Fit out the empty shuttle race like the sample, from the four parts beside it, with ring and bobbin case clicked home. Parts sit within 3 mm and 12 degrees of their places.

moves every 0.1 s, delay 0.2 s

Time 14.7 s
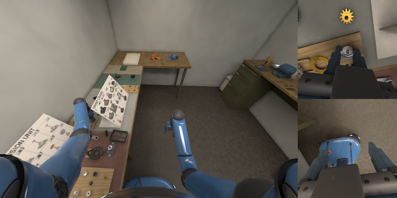C546 R546688338500600500600500500094e554654263 L374695369499600500587501451030e415627301

L501500500
hold
L500500500
hold
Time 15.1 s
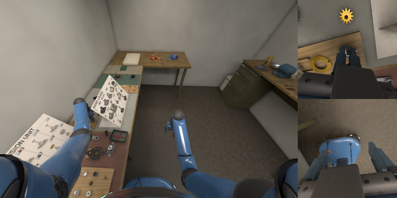C546 R546688338500600500600500500094e554654263 L374695369499600500587500451005e415627301

hold
L500489500
L500475500501498500500
L500462500504491501500
L500454501507482502500
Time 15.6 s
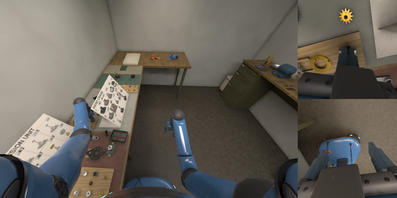C546 R546688338500600500600500500094e554654262 L374692369499600500587501451004e415628300

L501449502511472502500
L502447502514465502500
L504448501516463500500
L506448500517463498500
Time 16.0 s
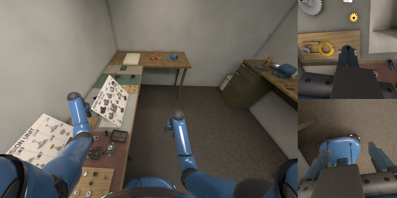C546 R546688338500600500600500500094e554654263 L374671370494599513598508483004e418633295

L509448499518464496500
L512449498519465495500
L514450497520465493500
L515451497521466491500
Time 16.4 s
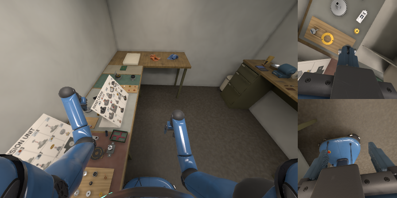C546 R546688338500600500600500500094e554654263 L378648370484593533592502540004e421637292

L515451497522467489500
L513454497522470488500
L510463498519476489500
L506475499515482491500
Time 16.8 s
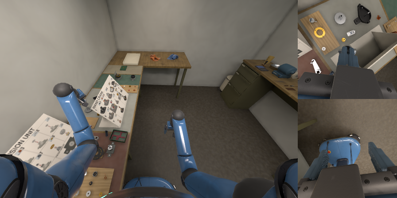C546 R546688338500600500600500500094e554654263 L384626368474582551558471576004e423638292

L502487499508490495500
L500496500
hold
hold
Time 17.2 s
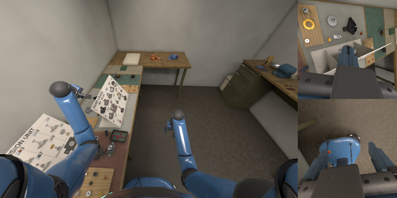C546 R546688338500600500600500500094e554654263 L386616368470575559537452579004e424638292

L500500500501500500500
B501500500
L500499499 B503499500
B505498500
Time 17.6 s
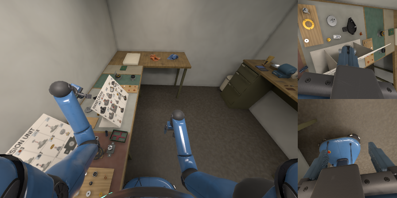C546 R546688338500600500600500500094e554654263 L386617368470574560537451579004e424638292

B507497499
B509497499
B511496499
B513496499
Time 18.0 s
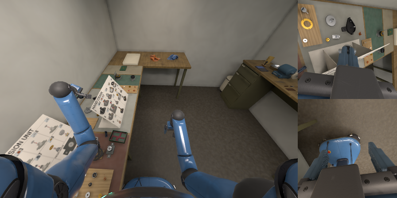C546 R546688338500600500600500500094e555654263 L386616368470574560537451579004e425638293

L500500500 B514495499
B516494499
B518493499
B520493499
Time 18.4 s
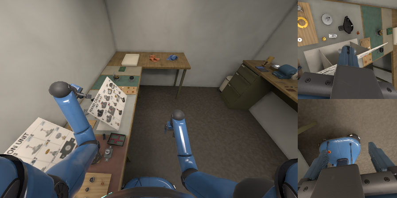C546 R546688338500600500600500500094e555654264 L386616368470574560537451579004e425638293

B522493499
B523492498
B525491498
B526490498
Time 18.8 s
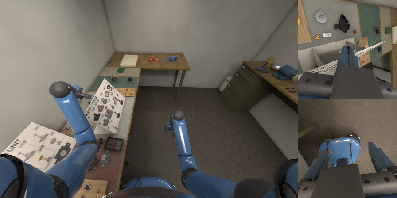C546 R546688338500600500600500500094e555654264 L386616368470574560537451579004e425638293

B528490498
B529490498
B530489498
B531489498
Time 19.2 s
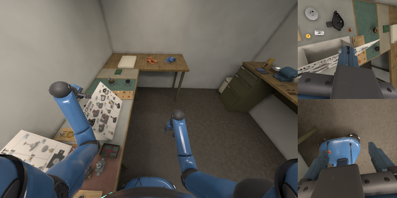C546 R546688338500600500600500500094e555654265 L386616368470574560537451579004e425638294

B533489498
B534488498
B534487498
B535487497
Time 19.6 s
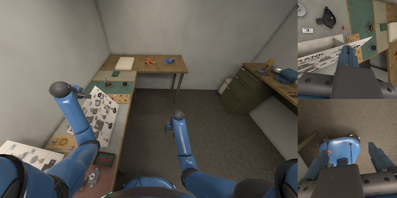C546 R546688338500600500600500500094e555654265 L386616368470574560537451579004e425638294

B536487497
B537487498
B538487498
B538487497
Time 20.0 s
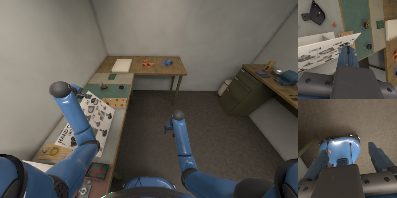C546 R546688338500600500600500500094e555654265 L386616368470574560537451579004e425638294

B538486497
B538486498
B538486498
B539486497
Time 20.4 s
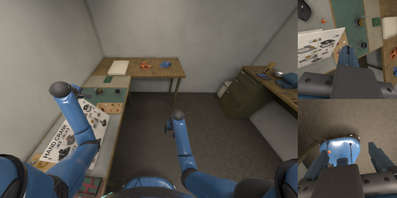C546 R546688338500600500600500500094e555654265 L386617368470574560537451579004e425638294

B539486497
B538487497
B538487497
B538487498
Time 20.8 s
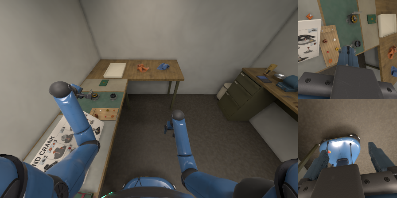C546 R546688338500600500600500500094e555654265 L386616368470574560537451579004e425638294

B537486498
B537487497
B536487497
B535487498
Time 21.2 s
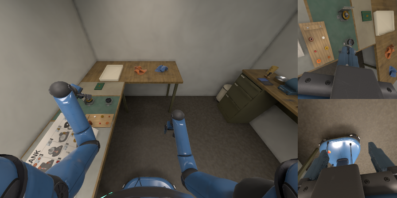C546 R546688338500600500600500500094e555654264 L386617368470574560537451579004e425638294

B534488498
B534488498
B533488498
B532489498
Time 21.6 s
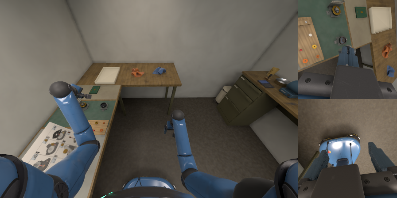C546 R546688338500600500600500500094e555654264 L386616368470574560537451579004e425638294

B530490497
B529490498
B527490498
B526490498
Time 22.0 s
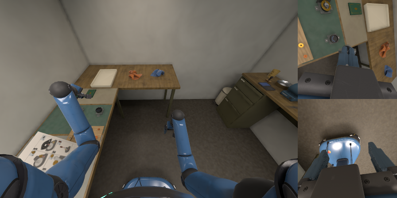C546 R546688338500600500600500500094e555654264 L386617368470574560537451579004e425638293

B525491498
B523492499
B521493499
B520493499
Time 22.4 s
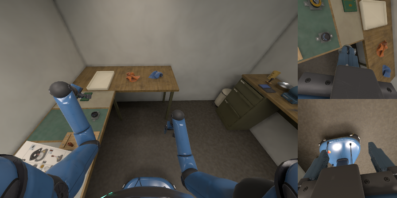C546 R546688338500600500600500500094e555654264 L386616368470574560537451579004e425638293

B518493499
B516494499
B514495499
B513496499
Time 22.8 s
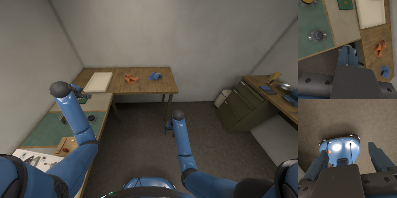C546 R546688338500600500600500500094e555654263 L386617368470574560537451579004e425638292

B511496499
B508497499
B506498499
B505499500
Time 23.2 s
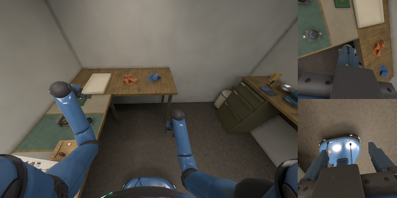C546 R546688338500600500600500500094e554654263 L386617368470574560537451579004e424638292

hold
B501499500
hold
hold
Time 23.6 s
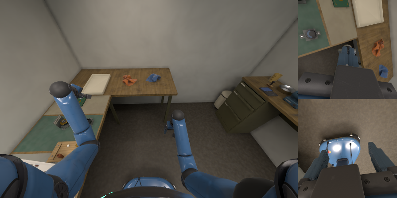C546 R546688338500600500600500500094e554654262 L386617368470574560537451579004e424638292

L497510499499494494500
L491524499498486486500
L486537498497479480500
L483545498496474477500
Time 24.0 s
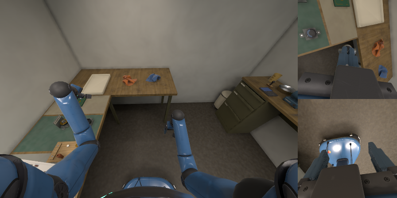C546 R546688338500600500600500500094e554654263 L385620368471577557528450582004e423639291

L482548497495470477500
L482548497494469478500
L482548497493468480500
L483548497492467482500
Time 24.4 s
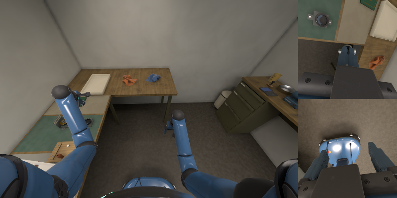C546 R546688338500600500600500500094e555654263 L378640367479589541475455586004e421638290

L482547497491467484500
L482547497491466485500
L484545497490465487500
L486541496489466489500
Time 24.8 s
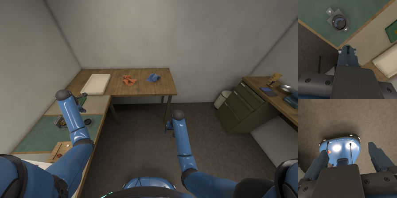C546 R546688338500600500600500500094e554654263 L370662366490597520426479564004e415634292

L492531497490472493500
L498520498493479496500
L500512499496489498500
L500507499499497499500
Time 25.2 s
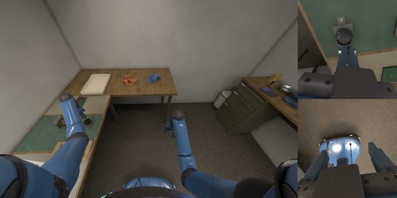C546 R546688338500600500600500500094e555654262 L365679364499600502403499524004e411627298

hold
hold
L500500500
hold
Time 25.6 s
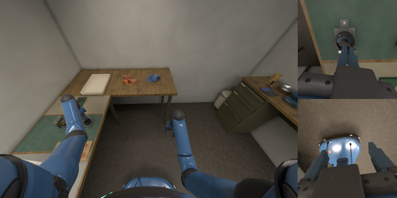C546 R546688338500600500600500500094e554654263 L365681364501600500402501518004e410626298

L501500500
L503503499
L504506498
L505508497
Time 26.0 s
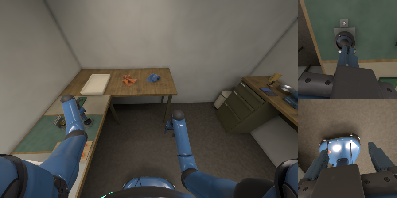C546 R546688338500600500600500500094e554654263 L365682364501600500402501518004e410627298

L504508497
L503508499
L501506500
L500505500
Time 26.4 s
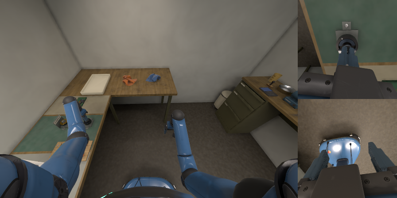C546 R546688338500600500600500500094e554654263 L367686363501600500402501518004e412629297

L500504499
L500504499
L500505499
L500505500
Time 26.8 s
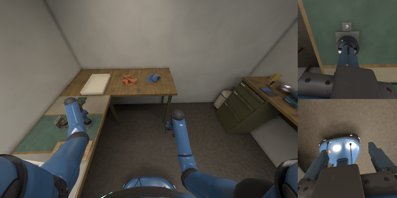C546 R546688338500600500600500500094e554654263 L367688363501600500402501518004e412629297

L500504500
hold
hold
L500501500499500500512
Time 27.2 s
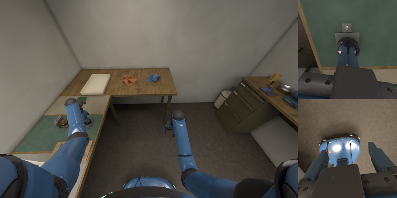C546 R546688338500600500600500500094e554654263 L367690363501600500402501518004e411629297

hold
hold
hold
hold
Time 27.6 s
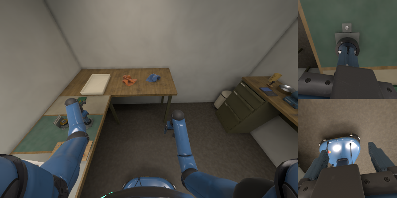C546 R546688338500600500600500500094e554654263 L367690363501600500402501518004e411628297

hold
L500492500
L501480500
L503467500502500501520
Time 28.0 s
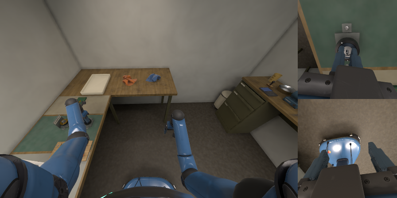C546 R546688338500600500600500500094e554654262 L367689363501600499402501518016e412628297

L507456501506501503500
L512450502510502505500
L516448503513502507500
L517448503514502508500
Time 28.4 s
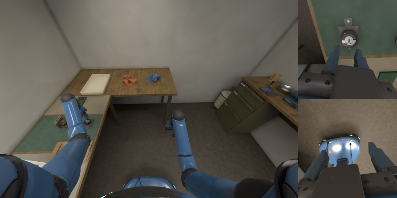C546 R546688338500600500600500500094e554654262 L370671364496600509402494519036e415633294

L518448503515503508500
L518448504515503508500
L517448504515502508500
L518448504515502508500
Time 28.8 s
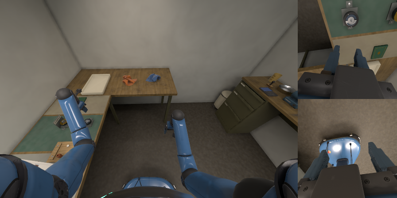C546 R546688338500600500600500500094e554654263 L377647365484594531405477520036e420638291

L517448504515502509500
L515455503514502508500
L511466502511502506500
L507480502507501504500
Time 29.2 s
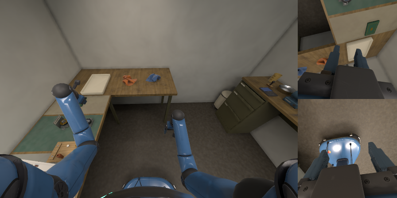C546 R546688338500600500600500500094e554654263 L385625367474581552409461516036e424639291

L502492501
hold
L499500500
hold
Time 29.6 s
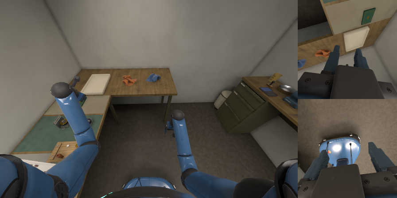C546 R546688338500600500600500500094e554654263 L387620367471577557411456514036e425639291

B499501500
B495502502
B489504504
B484507507
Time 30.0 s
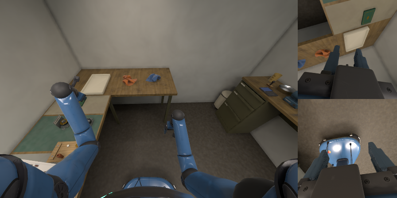C547 R546688338500600500600500500094e554654262 L386620367471577557411457514036e424639291

B478510509
B473512510
B468514512
B464516514
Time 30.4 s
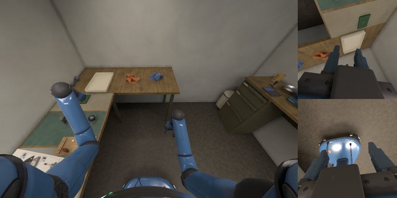C547 R546688338500600500600500500094e554654262 L387620367471577557411457514036e424639291

B460517516
B456519517
B453520519
B450522520
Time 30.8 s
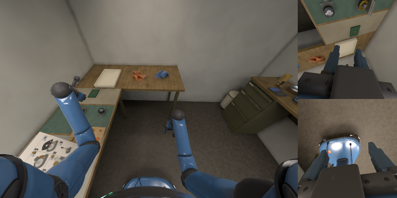C547 R546688338500600500600500500094e554654262 L386620367471577557411457514036e424639291

B447523521
B444524522
B443524523
B442525523
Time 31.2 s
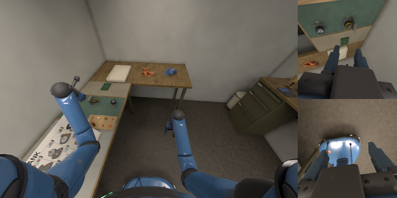C546 R546688338500600500600500500094e554654262 L387620367471577557411457514036e425639291

B442525523
B441525523
B442525523
B442525522
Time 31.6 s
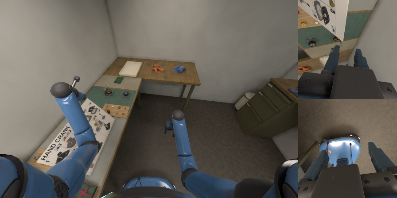C546 R546688338500600500600500500094e555654263 L387620367471577557411457514036e425639291

B444524522
B446523522
B449522520
B451521519
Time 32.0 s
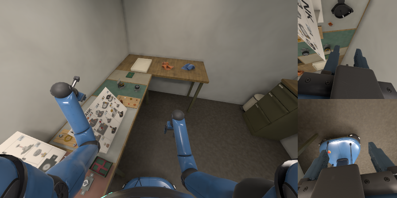C546 R546688338500600500600500500094e555654263 L387620368472577557411457514036e425639292

B455519518
B459517516
B463516514
B467515513
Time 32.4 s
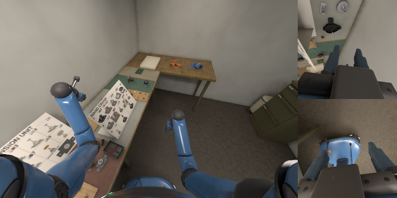C546 R546688338500600500600500500094e555654263 L387620368472577557411457514036e425639292

B472513512
B477510509
B483508507
L502500502 B488505505
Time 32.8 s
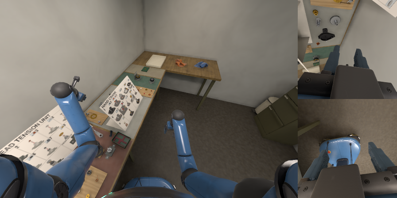C546 R546688338500600500600500500094e555655263 L387620368472577557411457514036e425639292

B493503503
hold
hold
hold
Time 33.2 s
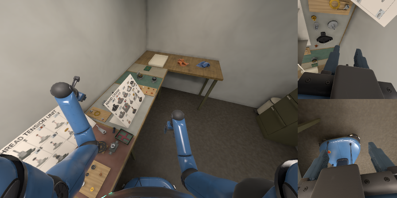C546 R546688338500600500600500500094e554654263 L387620368471577557411457514036e425639292

hold
hold
hold
L501511500497500499500
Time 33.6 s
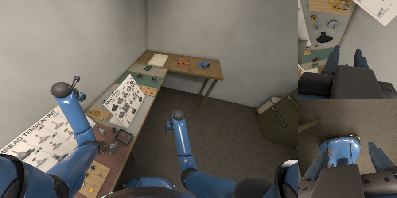C546 R546688338500600500600500500094e554654262 L387620367471577557411457514036e425639291

L503524502493501497500
L505537504490502496500
L506545505487502495500
L506549505486502495500
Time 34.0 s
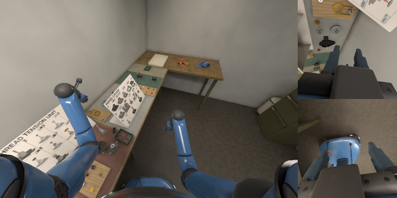C546 R546688338500600500600500500094e554654263 L388630368475583550410462519036e426640290

L506550504487502495500
L506550504487502494500
L506550504487502494500
L506550504487502495500
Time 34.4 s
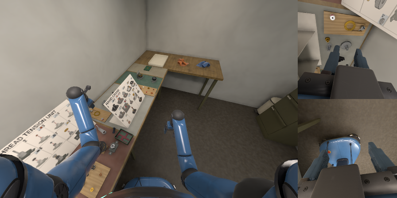C546 R546688338500600500600500500094e554654263 L390652371484594532408475529036e427640290

L506549504487502494500
L506547503487502494500
L505544501487502494500
L503534500490502495500
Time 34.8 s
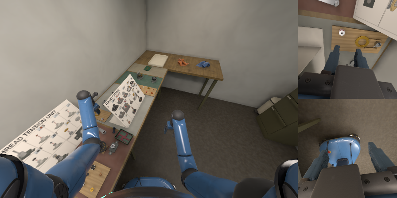C546 R546688338500600500600500500094e554654262 L393675372494599512407490535036e427637294

L502523499493502497500
L501511498496501498500
L500502499
hold
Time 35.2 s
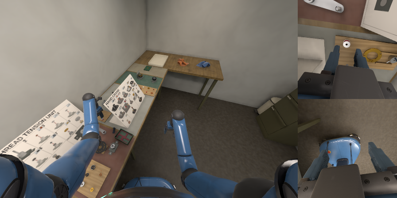C546 R546688338500600500600500500094e554654262 L394686372500600500408500538036e425633299

hold
L501508500
L501516501
L501519501
L501517501
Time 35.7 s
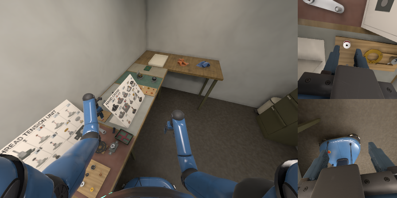C546 R546688338500600500600500500094e554654263 L394689372500600500408500538036e425633299

L501513500
L500508500
L500504500
hold
